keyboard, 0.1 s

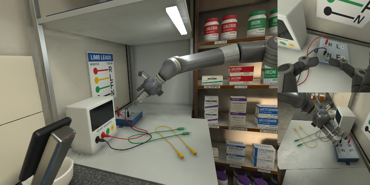R -30 208 808, -70 66 27, 25 -13 96, 25, tips 0 -25 158, 30 124 157, 0 23 160, -30 125 157. Base. Camera 352, -1 19 98, 100 6 0

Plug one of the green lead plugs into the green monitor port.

> d20 f3 s13 q1 l6
